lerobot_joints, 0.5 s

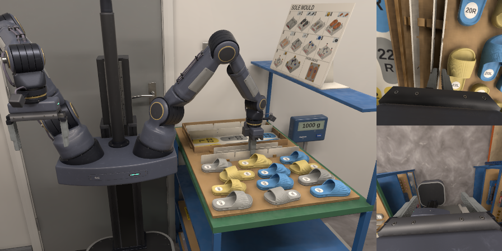R joints -11 12 9 94 -21 82 25, 412 -170 306, 0 0 -100, 0 -100 0, 110. L joints 40 25 -61 111 37 41 -29, 71 570 54, 0 0 -100, 100 1 0, 10. Torso joints 527. Base. Camera 1205 80 642, -92 17 -36, 18 98 0
{"right_j1.pos": -11.5, "right_j2.pos": 12.3, "right_j3.pos": 9.3, "right_j4.pos": 93.7, "right_j5.pos": -20.8, "right_j6.pos": 82.1, "right_j7.pos": 25.0, "right_grip.pos": 100, "left_j1.pos": 39.9, "left_j2.pos": 25.0, "left_j3.pos": -60.6, "left_j4.pos": 111.0, "left_j5.pos": 37.1, "left_j6.pos": 40.6, "left_j7.pos": -28.8, "left_grip.pos": 9, "t1.pos": 526.9, "forward.pos": 0.0, "left.pos": 0.0, "turn_left.pos": 0.0}

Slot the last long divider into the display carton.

{"right_j1.pos": -11.5, "right_j2.pos": 12.3, "right_j3.pos": 9.3, "right_j4.pos": 93.7, "right_j5.pos": -20.9, "right_j6.pos": 82.1, "right_j7.pos": 25.0, "right_grip.pos": 100, "left_j1.pos": 41.7, "left_j2.pos": 26.3, "left_j3.pos": -58.7, "left_j4.pos": 111.1, "left_j5.pos": 38.8, "left_j6.pos": 39.4, "left_j7.pos": -30.1, "left_grip.pos": 0, "t1.pos": 526.9, "forward.pos": 0.0, "left.pos": 0.0, "turn_left.pos": 0.0}
